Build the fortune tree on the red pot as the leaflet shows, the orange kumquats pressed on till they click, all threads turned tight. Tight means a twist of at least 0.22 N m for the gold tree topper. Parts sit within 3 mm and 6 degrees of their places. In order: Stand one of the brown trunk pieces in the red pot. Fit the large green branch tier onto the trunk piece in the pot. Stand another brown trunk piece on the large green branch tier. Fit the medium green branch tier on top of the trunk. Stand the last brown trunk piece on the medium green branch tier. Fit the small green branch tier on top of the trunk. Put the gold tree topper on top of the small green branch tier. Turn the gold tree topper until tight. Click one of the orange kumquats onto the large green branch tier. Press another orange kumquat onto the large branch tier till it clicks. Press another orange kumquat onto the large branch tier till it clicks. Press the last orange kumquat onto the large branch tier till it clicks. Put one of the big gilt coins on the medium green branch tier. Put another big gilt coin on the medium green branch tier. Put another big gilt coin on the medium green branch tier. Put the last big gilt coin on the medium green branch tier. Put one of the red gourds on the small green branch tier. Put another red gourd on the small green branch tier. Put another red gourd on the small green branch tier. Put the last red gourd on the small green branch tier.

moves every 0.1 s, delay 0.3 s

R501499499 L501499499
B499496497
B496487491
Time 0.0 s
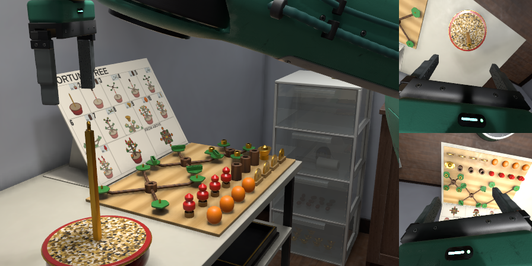C516 R537525525500600500483500401110e615496569 L456531405501600500484500401110e500490324

B492473482
B488461473
B484451465
B481444460
B480441458
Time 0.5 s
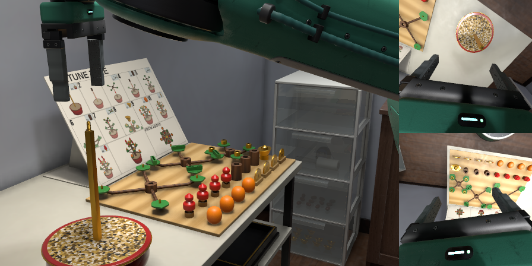C516 R544524533500600501479501402110e622496574 L459531417501600501480501402110e501490332

B481442458
B482445460
B484451465
B487460472
B491472480
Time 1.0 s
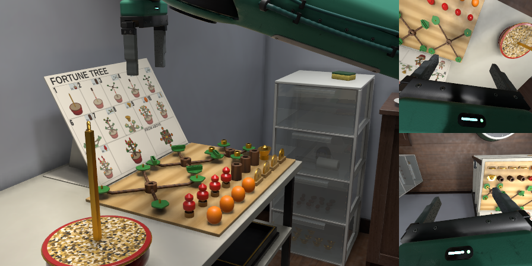C516 R577525568500600500466500406110e661496598 L477531464501600500467500406110e506490377

B495485489
hold
R498498496
L500500498
hold
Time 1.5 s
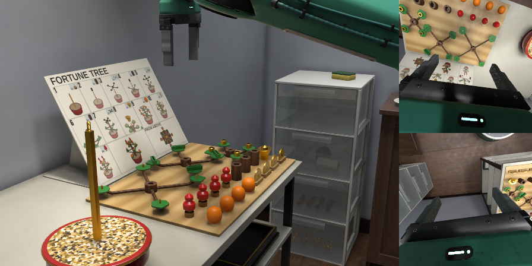C516 R602525589499600500458500409110e687495611 L493531494500600499458500409110e514490404

hold
hold
hold
hold
hold
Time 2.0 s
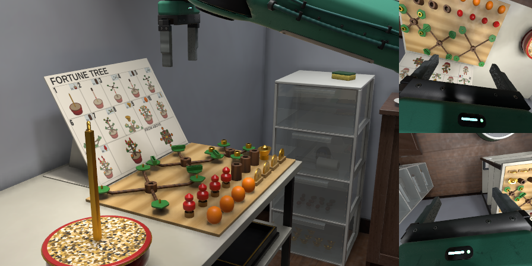C516 R601525589500600500458500409110e688496610 L493531494501600500458500409110e514490404

hold
hold
L500500500
L499501502502502501500
L498503505504503502500
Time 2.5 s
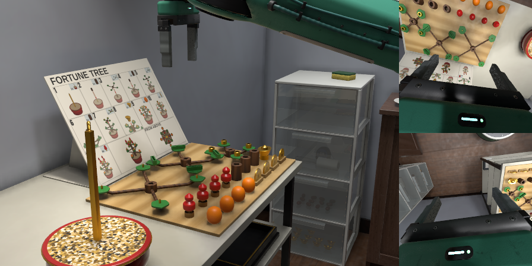C516 R601525588500600500458500409110e688496611 L492531494501600500459500409110e514490404

L497505509506505503500
L497507514508507504500
L496507518510508506500
L495507521512510507500
L494508524513512508500
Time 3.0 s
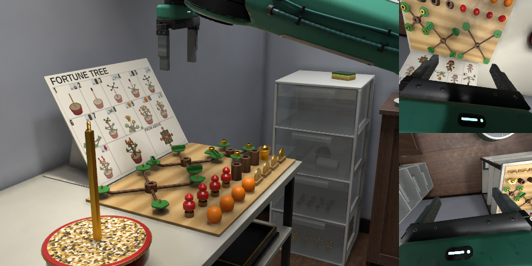C516 R601525588500600500458500409110e688496611 L491533496498600505455503411110e513492404

L494506527515513510500
L495504530517515511500
L497500532519516513500
L498497533520517515500
L501492534521519517500
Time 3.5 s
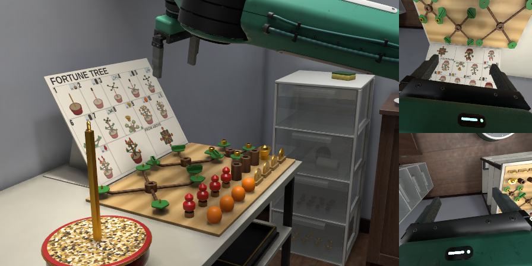C516 R601525588500600500458500409110e688496611 L488537509488595527437514423110e511498403

L504487534522520519500
L508481533524520522500
L512475530525520524500
L515468525526520527500
L512462517526518533500
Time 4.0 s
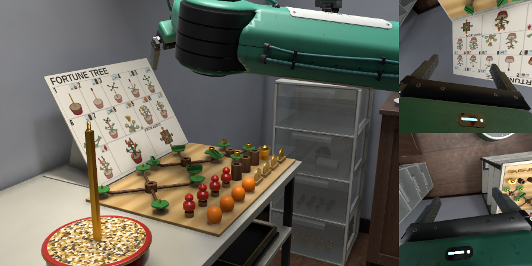C516 R601525588500600500458500409110e688496611 L488534529478570568410513458110e509509401

L504459509523514539500
L499460501519510543500
L502462497516508544500
Re498498500 L508465494514508545500e501508493
L516469492512509545500e501505493
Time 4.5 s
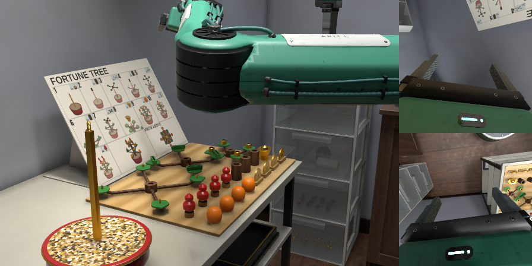C516 R601525588500600500458500409110e688496611 L492516540478520595407466486110e509520396

L524476490511510546500e501505492
L530484489510511546500
L534494488507511546500
L536503486506511545500
L537512485505512544500e502509493
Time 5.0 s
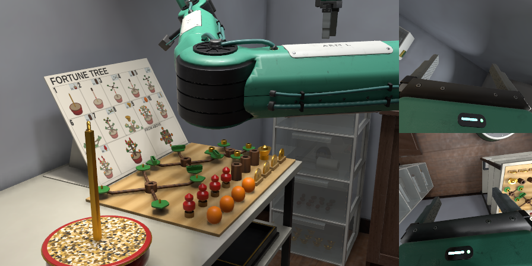C516 R601525588500600500458500409110e688496611 L500501537494484599459410483110e509525392

L535520485503513544500e502509493
L532528484501512543500e501505495
L528534483499512541500e501505494
L522538482498512538500e502506493
L516540481496512537500e502506494
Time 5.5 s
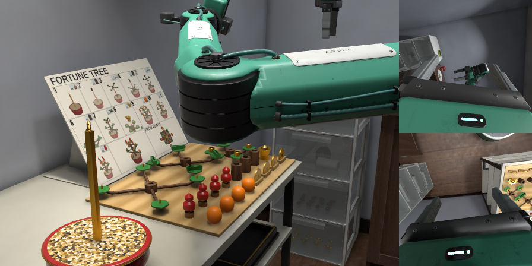C516 R601525588500600500458500409110e688495611 L516504531527484595528407477110e510528387

L512544480495512535500e501505496
L506544481494511532500e501504496
L501541481494510530500e501503497
L497539480493510527500e501503497
L494537481493509525500e501504498
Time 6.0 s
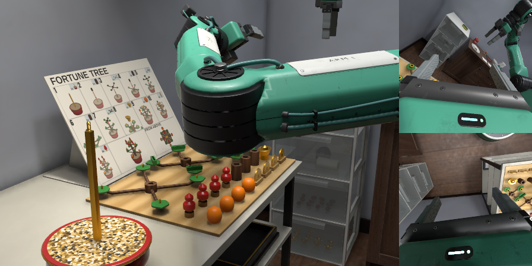C516 R601525588500600500458500409110e688496611 L528528521548520585579448468110e511531383

L492532482493507522500e501502498
L491528483493506519500e501503498
L491524484494506517500e501503498
L491520486495505514500e501503498
L492516488495504511500e500501500
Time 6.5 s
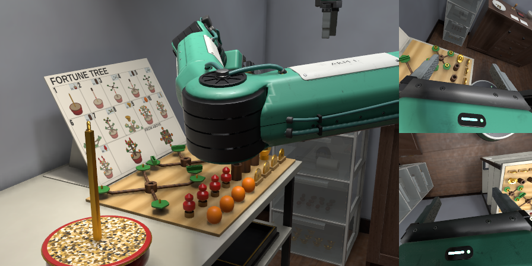C516 R601525588500600500458500409110e688496610 L525548511544552573589483458110e512533380

L494511490496503508500e500501500
L496507493497502506500e500501500
L498504496
L500501498499500502500
hold
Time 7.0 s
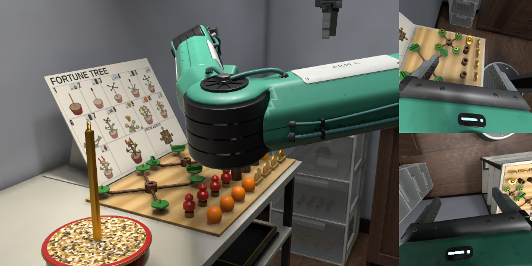C516 R601525588500600500458500409110e688496610 L520557505537567565588498452110e512534379

L501499499500500500500
hold
L501502499500500500460
L505514500500500500460
L510529502501500500460
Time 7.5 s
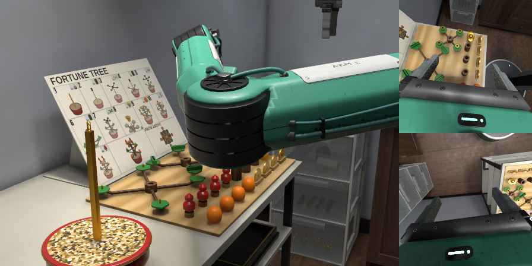C516 R601525588500600500458500409110e688496610 L520558505535568564587500452110e512533379

L511536502501500500460
L510535502
L510530502
L509524501
L506518501
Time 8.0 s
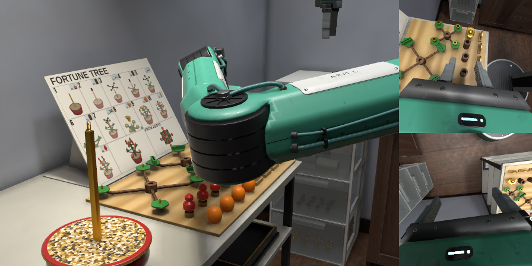C516 R601525588500600500458500409110e688496610 L523568506535568564587500452041e513539379

L504513500
L503506500
L502501499500500499500
hold
hold
